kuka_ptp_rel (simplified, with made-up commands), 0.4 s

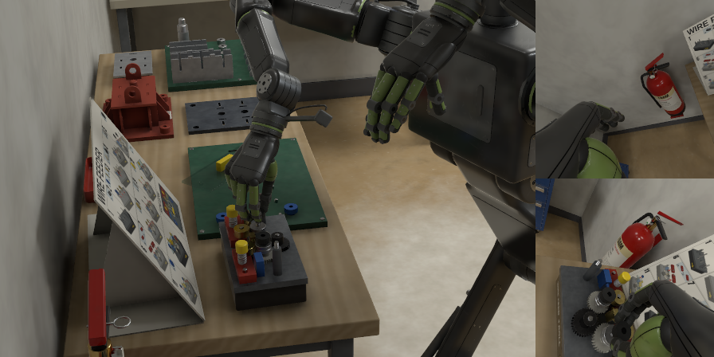R joints 112 50 -122 126 -123 48 -117, 443 -137 980, 1 -2 -100, 89 46 0, 19, tips 15 29 124, 24 62 126, 7 64 125, -10 42 59, -22 41 53. L joints 128 54 -80 113 95 -100 60, 403 211 1279, 0 0 -100, -100 0 0, 96, tips 15 12 123, 21 -106 124, 4 -106 125, -13 -107 122, -28 -104 102. Torso joints 447. Base. Camera 1109 1028 1766, -45 -76 -47, -85 53 -4

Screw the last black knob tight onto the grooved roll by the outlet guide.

R: PTP_REL {A1 -0.41, A2 0.05, A3 -0.02, A4 -0.28, A5 -0.29, A6 -0.55, A7 -0.21}
R: GRIP(3.6)
R: SET_thumb({thumb_x 0.9, thumb_y 1.6, thumb_z 0.0})
